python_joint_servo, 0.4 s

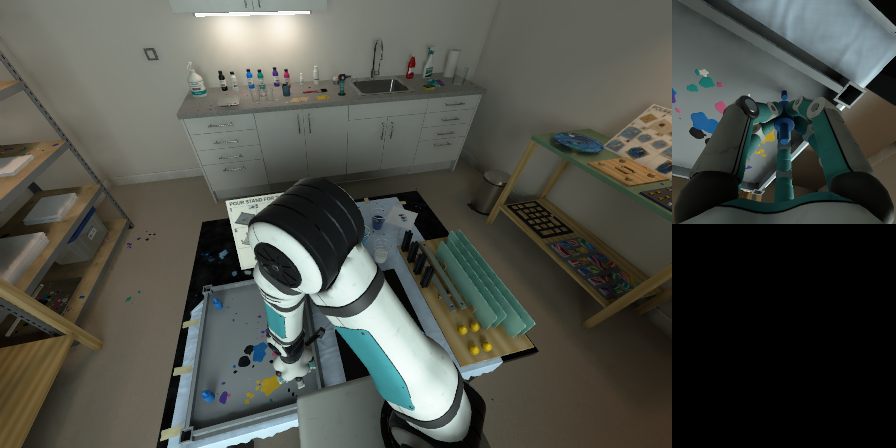R joints -45 31 140 3 9 -112, 285 227 66, 0 0 -100, -90 44 1, 18, tips 0 -17 146, 17 -6 147, 10 14 147, -10 14 146, -16 -5 147. Torso joints 724. Base. Camera 21 170 914, 70 -16 -70, -23 -97 0
arm.servo_j([-0.781, 0.550, 2.439, 0.048, 0.152, -1.957])
arm.gripper.move(0.018)
arm.move_thumb(0.000, -0.017, 0.146)
arm.move_index(0.017, -0.006, 0.147)
arm.move_middle(0.010, 0.014, 0.147)
arm.move_ring(-0.010, 0.014, 0.146)
arm.move_little(-0.016, -0.005, 0.147)
torso.move(0.724)
base.move(0.000, 0.000, 0.000)

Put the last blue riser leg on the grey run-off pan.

arm.servo_j([-0.761, 0.573, 2.436, 0.013, 0.134, -1.943])
arm.gripper.move(0.003)
arm.move_thumb(0.000, -0.007, 0.141)
arm.move_index(0.001, -0.001, 0.138)
arm.move_middle(0.001, 0.001, 0.138)
arm.move_ring(-0.001, 0.002, 0.138)
arm.move_little(-0.001, 0.000, 0.139)
